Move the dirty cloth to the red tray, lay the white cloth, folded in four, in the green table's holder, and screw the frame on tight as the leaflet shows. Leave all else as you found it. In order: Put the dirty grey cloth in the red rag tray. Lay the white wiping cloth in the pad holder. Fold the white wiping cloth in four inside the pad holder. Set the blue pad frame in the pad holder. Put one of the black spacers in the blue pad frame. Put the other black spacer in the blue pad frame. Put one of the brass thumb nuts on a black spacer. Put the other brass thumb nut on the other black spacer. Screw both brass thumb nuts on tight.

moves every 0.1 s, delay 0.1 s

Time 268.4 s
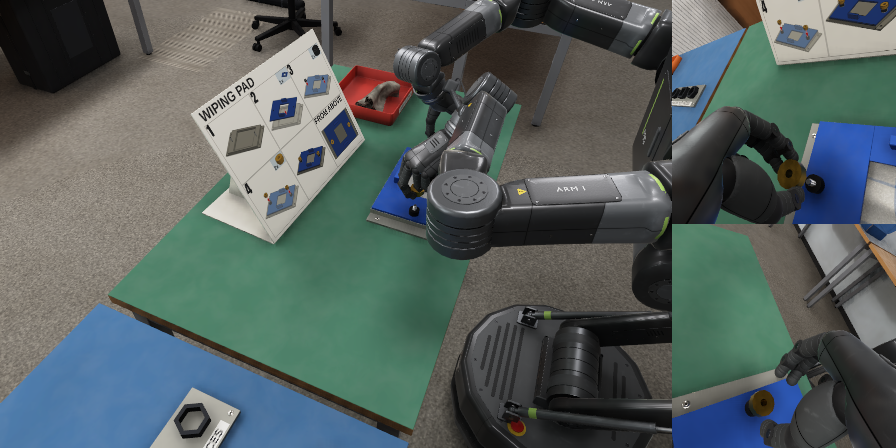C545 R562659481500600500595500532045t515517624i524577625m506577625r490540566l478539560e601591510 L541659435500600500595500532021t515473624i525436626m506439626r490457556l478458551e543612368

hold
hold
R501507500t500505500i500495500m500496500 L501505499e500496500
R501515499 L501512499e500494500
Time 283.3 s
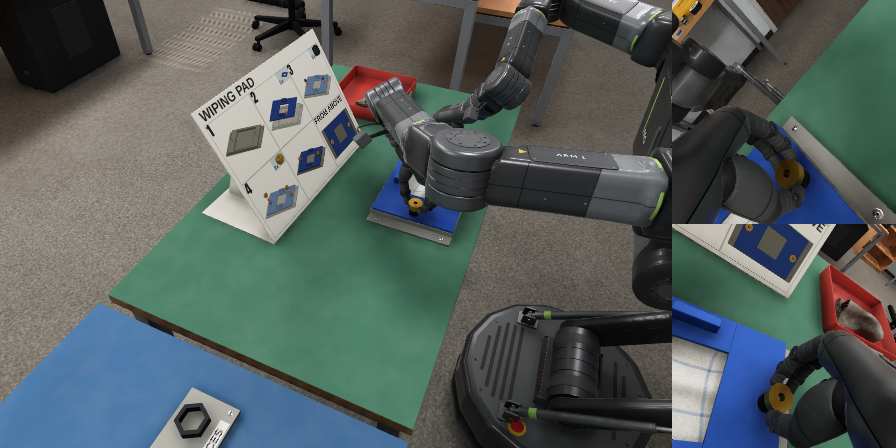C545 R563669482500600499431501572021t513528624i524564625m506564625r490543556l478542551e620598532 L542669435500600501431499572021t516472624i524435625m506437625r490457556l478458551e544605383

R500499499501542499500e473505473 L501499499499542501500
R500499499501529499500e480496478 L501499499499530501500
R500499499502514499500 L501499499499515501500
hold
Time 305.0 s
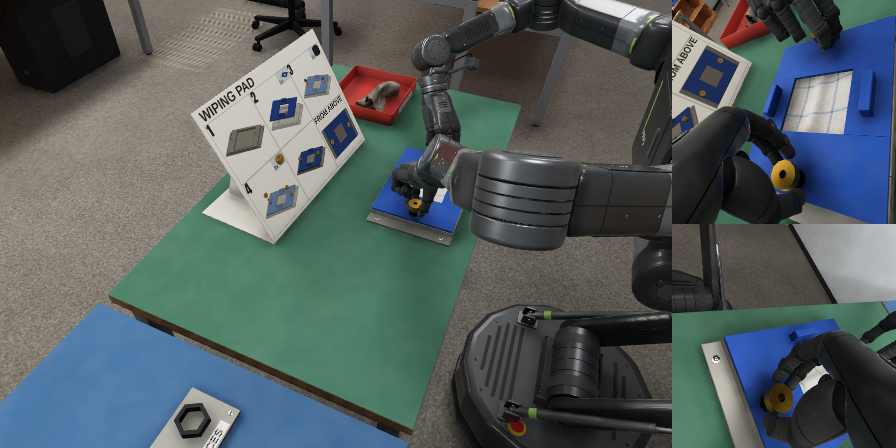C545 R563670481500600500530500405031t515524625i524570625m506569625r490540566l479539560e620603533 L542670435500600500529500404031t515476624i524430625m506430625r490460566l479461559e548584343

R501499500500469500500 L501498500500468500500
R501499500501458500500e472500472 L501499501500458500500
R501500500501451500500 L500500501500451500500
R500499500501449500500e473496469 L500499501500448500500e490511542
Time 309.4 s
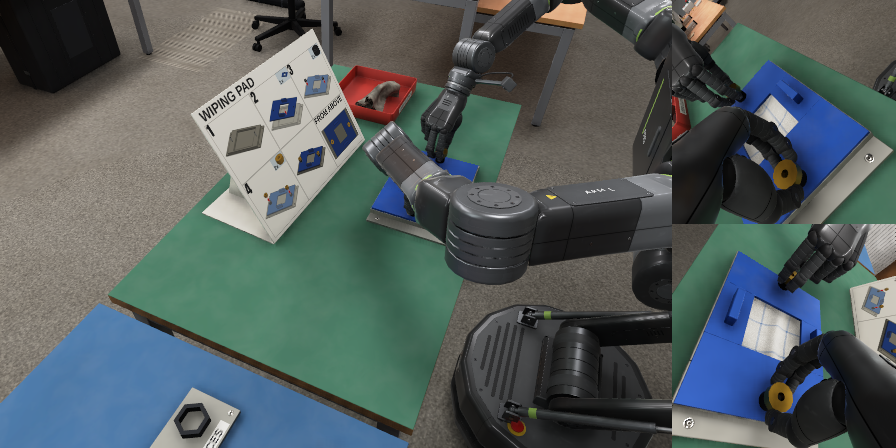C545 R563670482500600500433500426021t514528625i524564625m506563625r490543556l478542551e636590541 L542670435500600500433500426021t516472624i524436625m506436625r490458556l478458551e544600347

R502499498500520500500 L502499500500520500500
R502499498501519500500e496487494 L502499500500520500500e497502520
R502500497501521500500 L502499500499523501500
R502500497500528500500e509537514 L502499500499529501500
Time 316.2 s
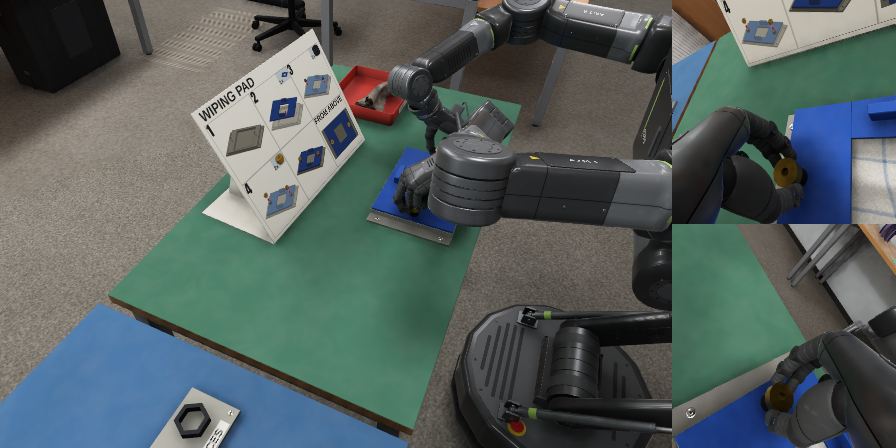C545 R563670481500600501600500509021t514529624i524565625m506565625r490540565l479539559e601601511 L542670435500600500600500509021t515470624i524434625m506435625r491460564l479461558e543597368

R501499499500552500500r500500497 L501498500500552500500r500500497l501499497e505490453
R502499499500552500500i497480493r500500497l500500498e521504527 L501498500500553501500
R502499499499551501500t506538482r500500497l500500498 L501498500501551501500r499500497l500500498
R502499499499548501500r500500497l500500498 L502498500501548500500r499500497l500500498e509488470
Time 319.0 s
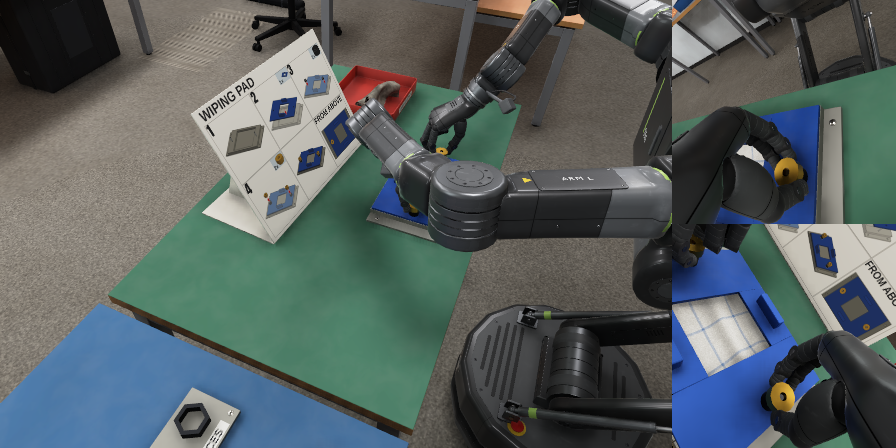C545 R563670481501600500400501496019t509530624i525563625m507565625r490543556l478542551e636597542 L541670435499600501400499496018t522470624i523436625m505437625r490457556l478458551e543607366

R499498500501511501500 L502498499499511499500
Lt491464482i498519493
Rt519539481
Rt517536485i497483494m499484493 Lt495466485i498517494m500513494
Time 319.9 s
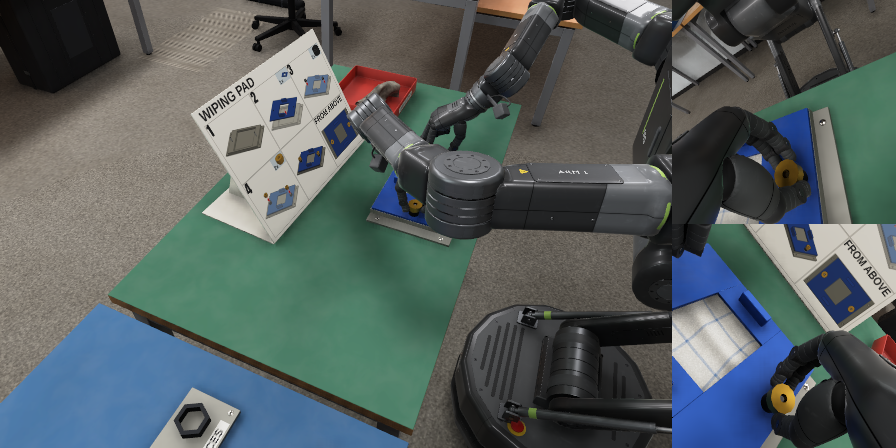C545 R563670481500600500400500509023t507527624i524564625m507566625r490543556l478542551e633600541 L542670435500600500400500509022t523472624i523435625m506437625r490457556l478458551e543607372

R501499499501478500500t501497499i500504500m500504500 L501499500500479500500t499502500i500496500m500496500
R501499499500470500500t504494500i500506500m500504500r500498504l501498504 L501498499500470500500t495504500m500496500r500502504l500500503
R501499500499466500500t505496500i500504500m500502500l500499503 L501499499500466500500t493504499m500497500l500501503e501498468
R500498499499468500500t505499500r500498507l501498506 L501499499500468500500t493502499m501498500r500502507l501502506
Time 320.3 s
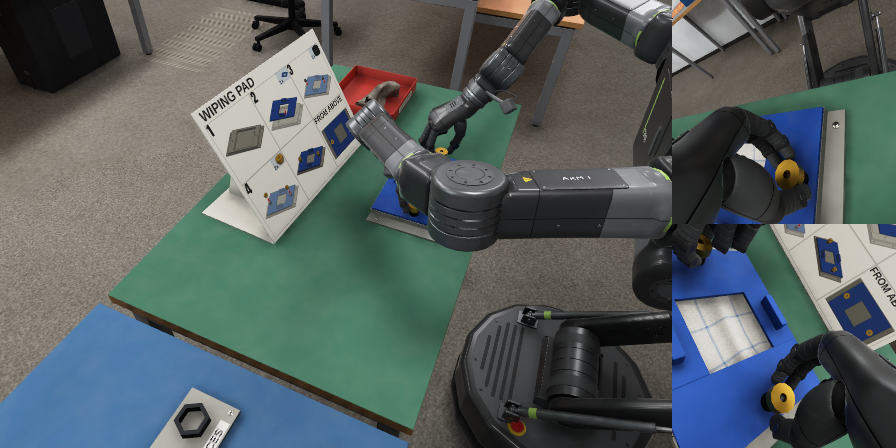C545 R563671481501600501402501479030t509524624i524568625m506570625r490543556l478541552e637597542 L542670435500600500402500480029t521475625i523431625m505432625r490457557l478458552e543606364

R500498500500475501500t504501500i499500500m500499500r500500504l500500503 L501499499500475500500t496500500i501500500r500500504l500501503
R500498500500485501500r500500502l500500503 L500499499501485500500r500500504l500500503
R501498500500494500500r500500502l500500502 L500498499501494500500l500500502
Lt500499500r500500502
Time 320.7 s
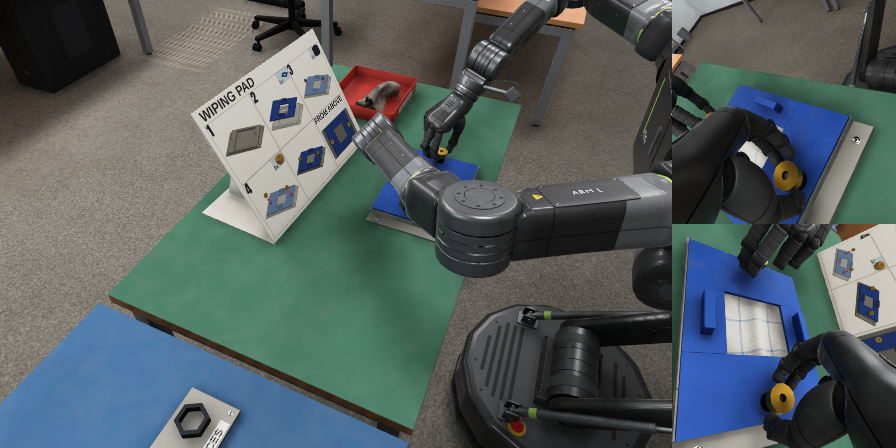C545 R563670481500600500416500445032t514523624i524570625m506570625r490541563l478540557e638593542 L542670435500600500416500445032t515477624i524431625m506430625r490459563l478460557e543606354

Rr500500502 Lr500500502
Rr500500502l501500501 Ll501500501
Lr500501501
Rr500499501 Ll500501501
R501499499 L500500499l500501501
hold
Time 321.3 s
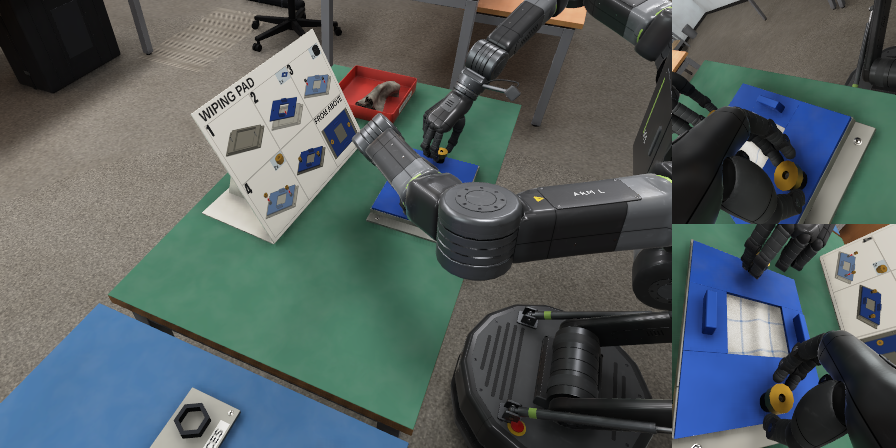C545 R563670482500600500417500445032t515523624i523570625m506570625r490540566l479540559e638593542 L542670435500600500417500445031t515476624i524431625m506430625r490460566l479461559e543606354

L501499499
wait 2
Rt500503500i500497500m500497500 Lt500496500i500503500m500503500
Rt500504500i500496500m500496500 Lt500495500i500504500m500504500
R500499499500501500500m500496500 L500499499500501500500i500504500m500504500
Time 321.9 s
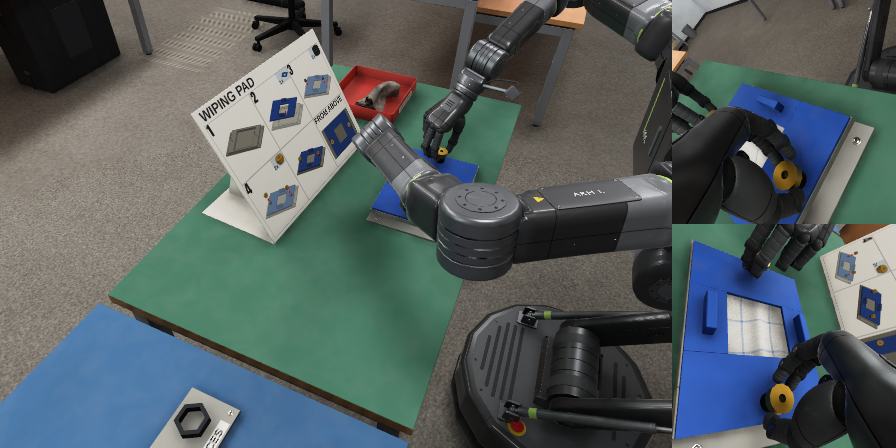C545 R563670481500600500417500445029t515525624i523568625m506568625r490540566l479540559e638593542 L542670435500600500417500445028t515475624i524432625m506432625r490460566l479461560e543606354

R501499499500502500500t500503500i500496500m500496500 L501499500500502500500t500501500i500504500m500504500
R501499499500504500500t500498500i500496500m500496500 L501499500500504500500t500499500i499500500m499500500
R501499499500507500500i500496500m500501500 L501499500500507500500t501485496i499506498m500506498r500500499l500500499
R501500500500511500500t501507499i500498500m500497499e498500499 L501499499500511500500t503469489i498512496m499512495r500500497l501500497
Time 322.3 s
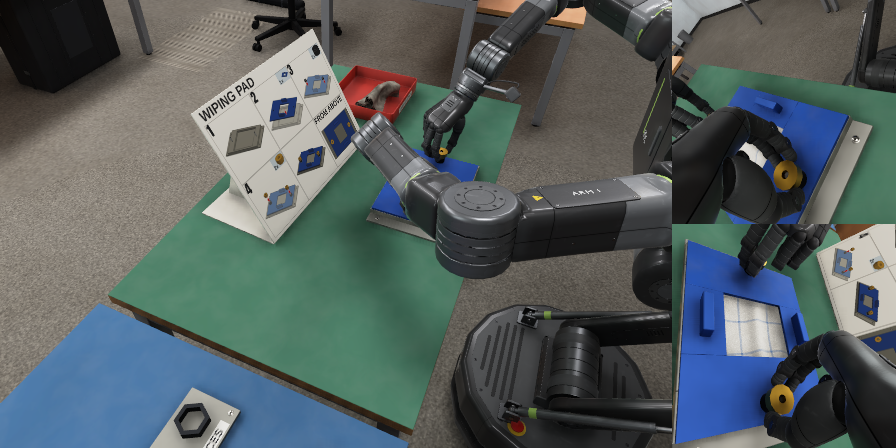C545 R563670481500600500414500448025t514525624i524564625m506565626r490540566l479540559e638593542 L542670435500600500414500448025t515474625i524434625m506434625r490460566l479461560e543606355

R501500500500514500500t502523494i499492497m500490496r500501498l500500498 L501499500500514500500t504461483i498518494m499517492e498499515
R501499500501516500500t503529491i498488496m500486495r500500497 L501499500500516501500t503466486i498516494m500515493r500500497l501499497
R501499500500516501500t504528490i498488495m499486494l500500497 L502498500500516501500t503466485i497517494m500516493r500500497l501500497
R500499500500514501500t506529489i497487495m499485493r500500497 L502498500500514500500t501465483i497518493m501517492r500500497l500500498
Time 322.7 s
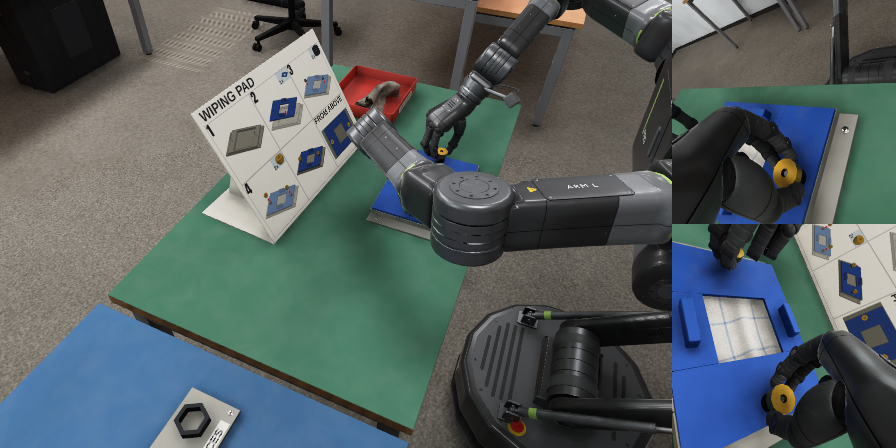C545 R563670481500600500406501467021t512528624i524563625m507565625r490540564l479540557e638594542 L541670435500600500406500467020t518470624i524436625m505436624r490460563l479461556e543606360

R500498500500511500500t508532486i497485494m499483492r500500497l501500498 L502498499500511499500r500500497l500500498
R500498500501506500500t509535485i497483494m499482492r500500497l501501498 L502498499500506500500r500500497l500500498
Rr500500497l500501498
Rt511535485l500500498 L502498499500501500500t497465484i497517494r499499498l500499498
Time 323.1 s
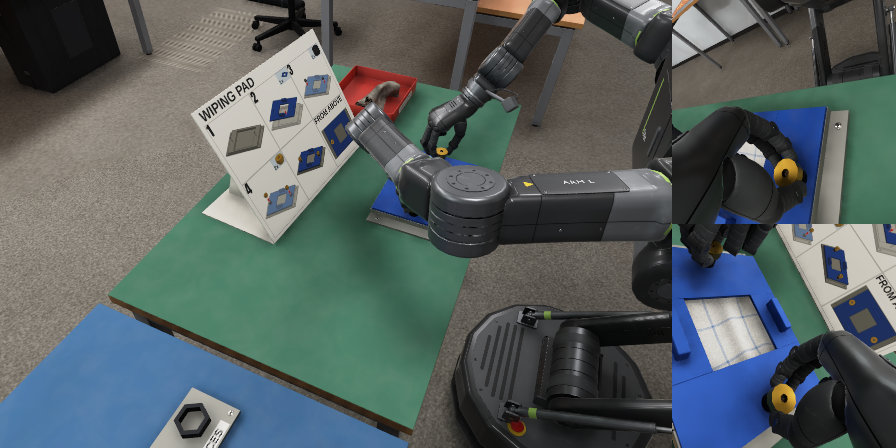C545 R563670481500600500402500479019t510529623i525562625m505564625r491540560l479540555e637596542 L541670435500600501402500479019t520470624i524437625m507436624r491460559l479461553e543607364

Rt511535484r499501497l500500498
R500498501500501500500 L502498499499501500500
R500498501500505500500 L502499499499505500500t496464483i497516494r500499499l500499499
R500498500500510500500t512535484i496483493r500501499l500501499 L501499499500510500500
R500498500500512500500 L501499500500512500500
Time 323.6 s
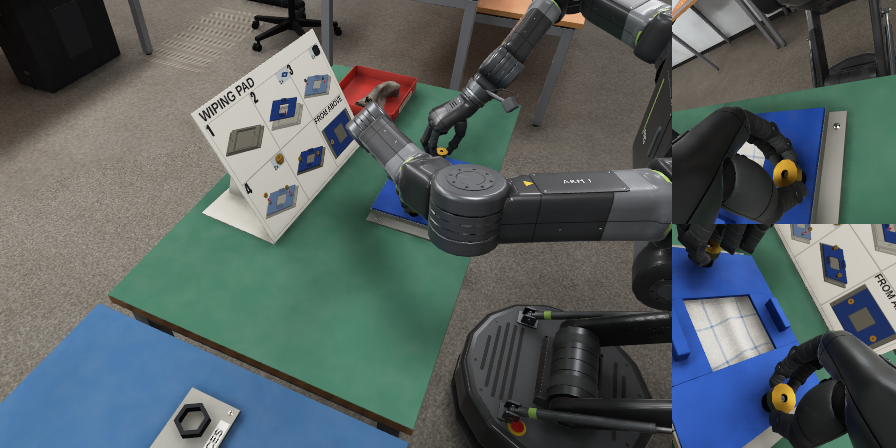C545 R563670481500600500402500482019t511529623i525562625m505564625r490541557l479541552e637597542 L542670435500600500402500482019t519471624i524438625m507436624r490459557l479460552e543606365

R500498500500512500500 L502499500500512500500m498516493r500498499l500499499e500497513
Rt514535484r500501499
L501498500500503500500t494464483
R500498500
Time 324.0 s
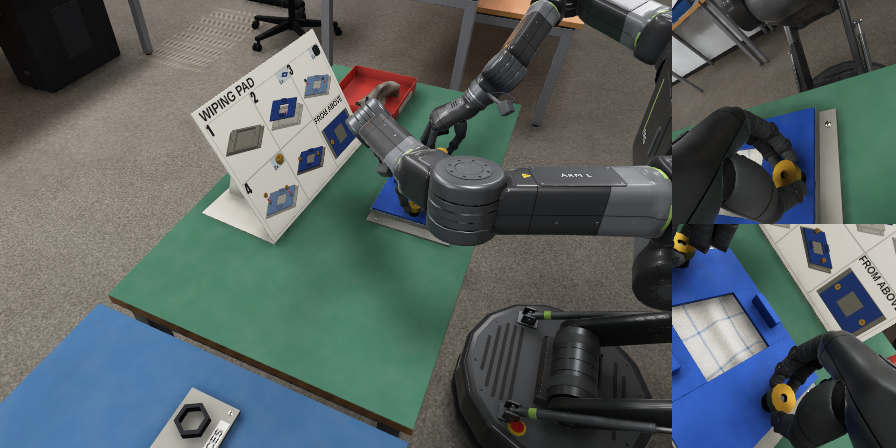C545 R563670481500600500400500496019t509529623i525562625m505564625r490542556l478541552e636598542 L542670435500600500400500496018t520470624i524438624m505437624r490457556l478458551e543606368

hold
Rt513527490i497487495m500487494r500501500 Lt495473490i498512496m501512495
Rt505510498i499496499m500495499 Lt497491498i499504499m501504499
Rt500499500i500501500m500501500r500499500 Lt500501500i500499500m500499500
Rt500499500r500499500 Li500499500
R501498499500501500500t500499500i500502500m500502500 Lt499501500i500498500m499498500
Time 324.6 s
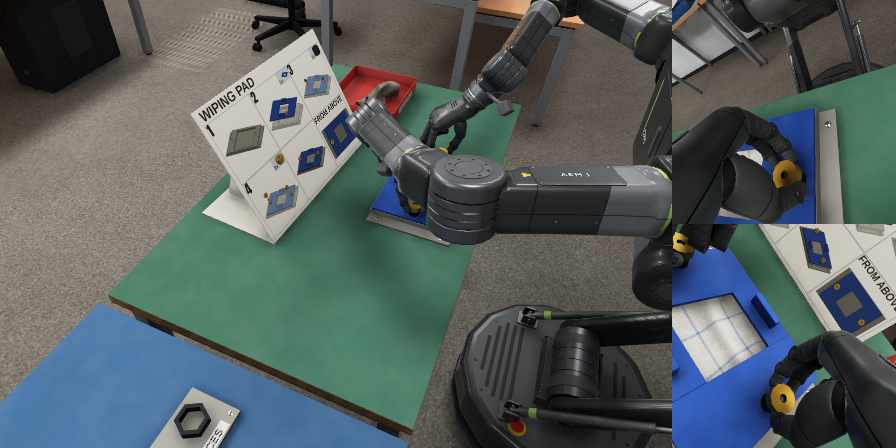C545 R563670481500600500400500496021t509528624i525563625m505565625r490542556l478542551e636598541 L542670435500600500400500496020t521471624i524437625m505436625r490457556l478458551e543606369

Rt501499500i500502500m500502500 Lt499501500i500498500m500498500
R501499499t502495500i500506500m500506500r500500501l500499501 Lt498506500i500494500m500494500r500501501l500501501
Rt505489500i499511500m501511500r500498503l500499504 Lt495512499i500489500m501488500r500501502l501503503
Rt505485500i499516500m501515500r500499506l500499503 Lt495516500i500485501m501485501r500502506l500501504
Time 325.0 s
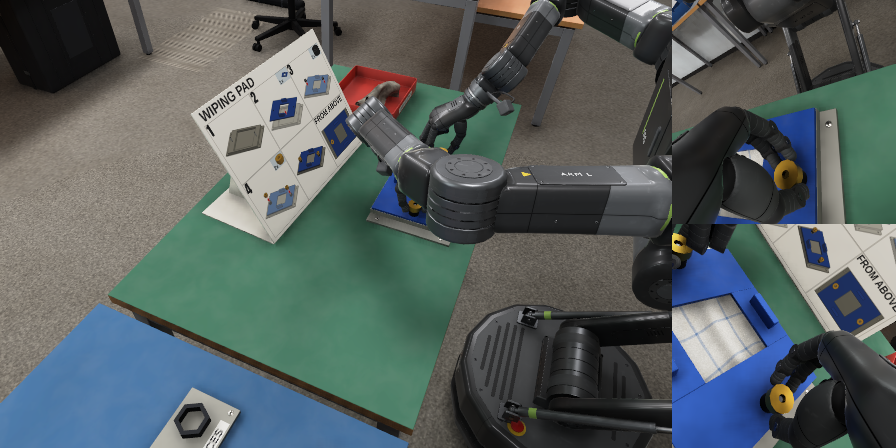C545 R563670481500600500400500497027t509525624i525566625m505568625r490542556l478541552e635598541 L542670435500600500400500497027t521474624i524433625m504433625r490457556l478458551e543606369

Rt504490500m501510500r500499504l501498503 L501499499t496511500m501490500r500501504l500501503
Rr500500503l501498503 Lt498505500i500494500m501495500l501501505
Rr500500502 Lr500502503l501501504
Rr500500502 Lr500502503l501500504
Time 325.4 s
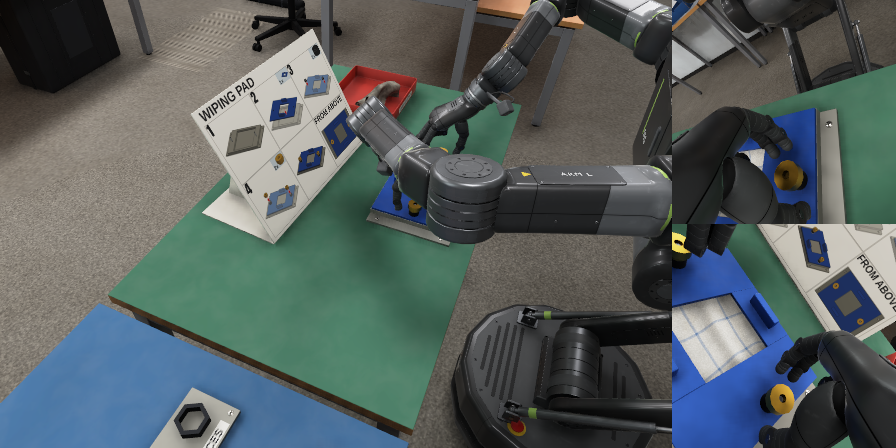C545 R563670481500600500400500497055t514512624i524581625m506581625r490540562l479539556e635598541 L542670435500600500400500497055t515489624i524419626m506419625r490459561l478461555e543606369

Rr500500502l500500502 Lr500501503l500500502
Rr500500502
Lr500499501
Rr500500502l500501501 Lr500499501
R501498500 L501498499r500499501
R501496500 L501496499
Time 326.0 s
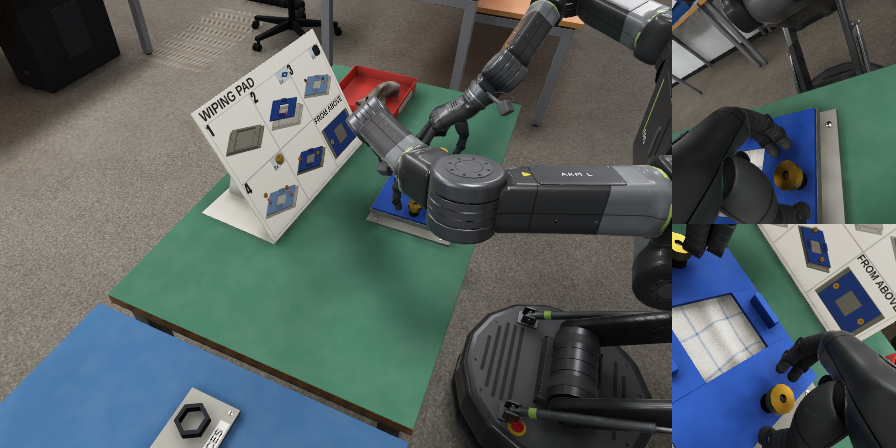C545 R563670481500600500400500497055t515511624i524582625m506582625r491540565l479539559e635598541 L542670435500600500400500497056t515489624i524418625m506418625r490460565l479461559e543606369

R501487499 L501488499
R501476500 L500478499
R505468504501502500500e510479503 L500470495
R510464511501505500500e516480504 L499467489500498500500
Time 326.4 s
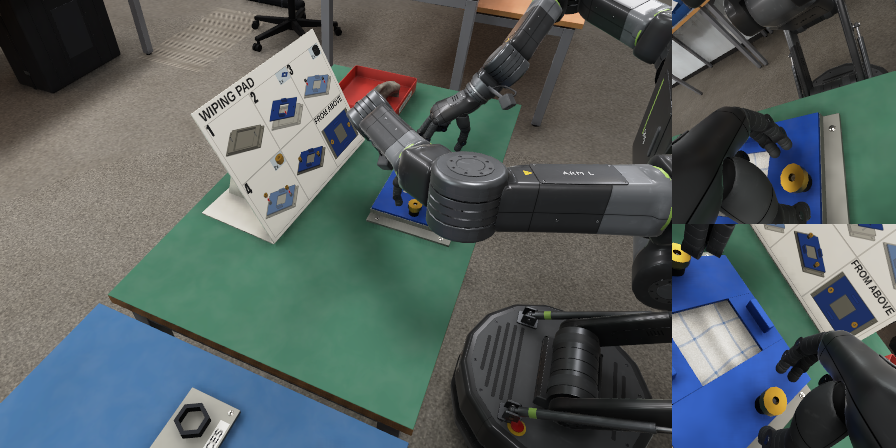C545 R563665481500600500400500497055t515511624i524582625m506582625r490540566l479539560e637596542 L542665435500600500400500497056t515489624i524418625m506418625r490460566l479461559e542604368

R519467521500513500500e527483508 L499474486500489500500
R526471530500520500500 L499484485500479500500
R529473534500523500500 L498488482500474500500
R529475534500522500500 L497487478500473500500e507494457
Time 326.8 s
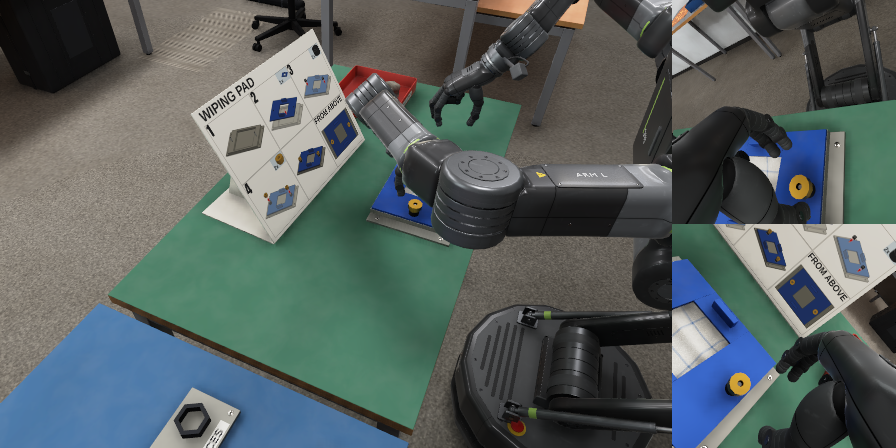C545 R570651490499600500401499515055t515511624i524582625m506582625r490540566l479539560e648588545 L541655430500600500402500481056t515489624i524418625m506418625r490460566l479461559e543598358

R523480527500517499500 L496486476501474500500e510491456
R517485519500512499500 L496486475501474500500e513492456
R509492510 L496486474500474500500e515494458
R503497503501502500500 L497486475500474500500e517494460
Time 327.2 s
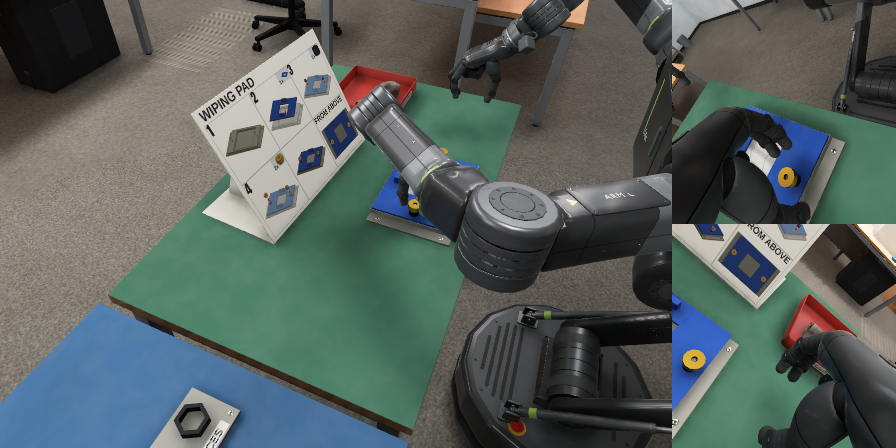C545 R580643502500600499408500540055t515511624i524582625m506582625r490540566l479539560e661587547 L539649420500600500417500445056t515489624i524418625m506418625r490460566l479461559e547595340

L497486476500475500500
L497487478500477500500
L498490483500482500500
L499493489500488500500
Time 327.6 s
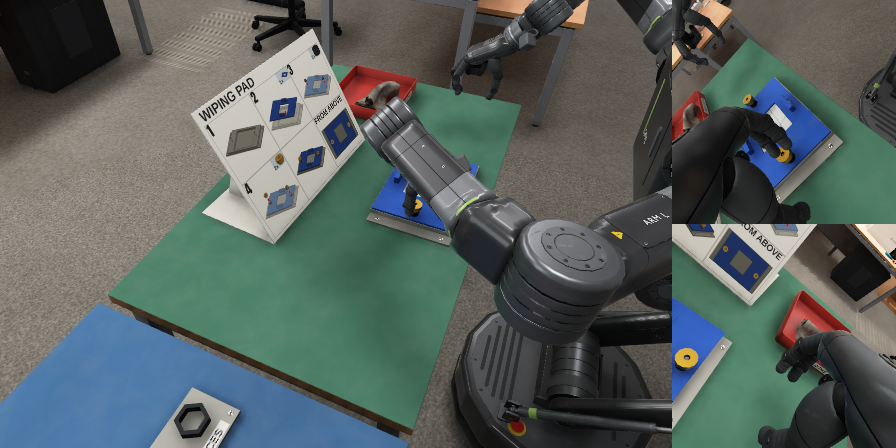C545 R581642503500600500409499541055t515511624i524582625m506582625r490540566l479539560e661587547 L538644410500600500443500418056t515489624i524418625m506418625r490460566l479461559e555593323

L500496495500494500500
hold
hold
hold
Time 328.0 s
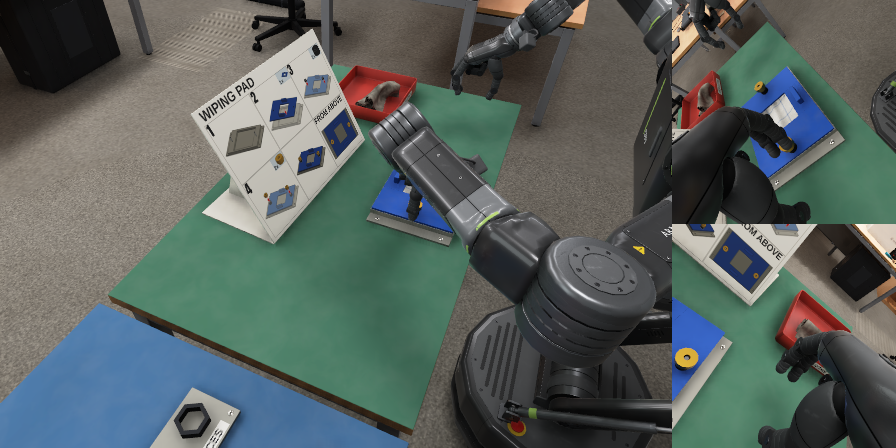C545 R581642503500600500409500541055t515511624i524582625m506582625r490540566l479539560e661587547 L537642407500600500453500412056t515489624i524418625m506418625r490460566l479461559e557593319

hold
hold
hold
hold
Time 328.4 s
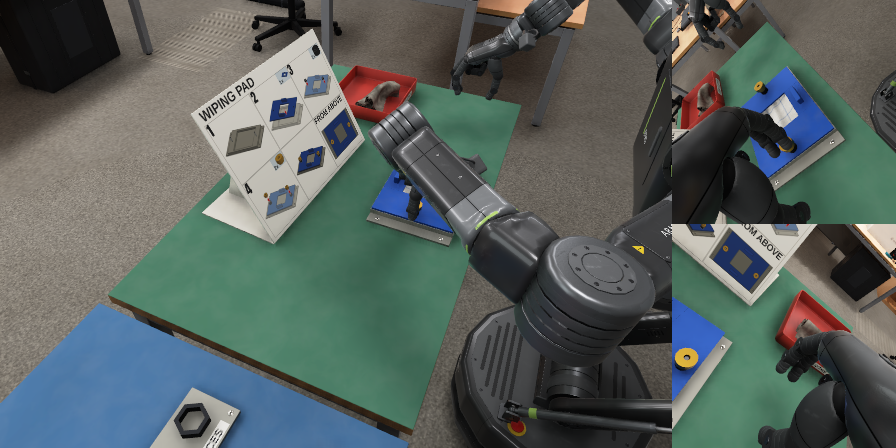C545 R581642503500600500409500541055t515511624i524582625m506582625r490540566l479539560e661587547 L537642407500600500453500412056t515489624i524418625m506418625r490460566l479461559e557593319

hold
hold
hold
hold
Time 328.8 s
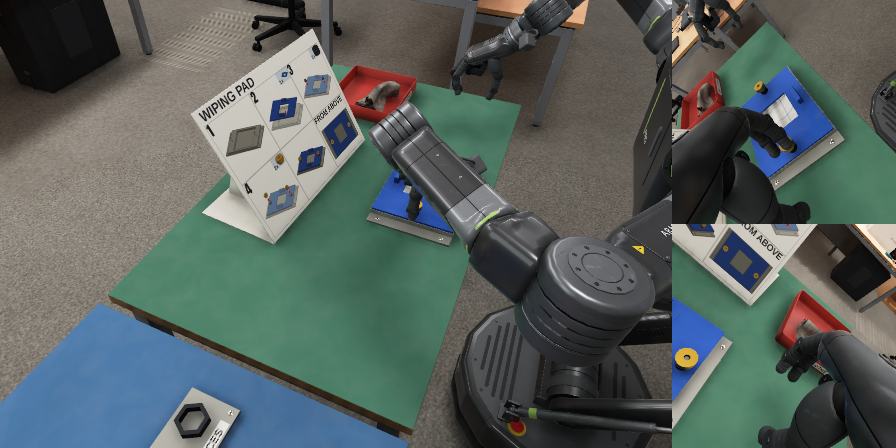C545 R581642503500600500409500541055t515511624i524582625m506582625r490540566l479539560e661587547 L537642407500600500453500412056t515489624i524418625m506418625r490460566l479461559e557593319

done
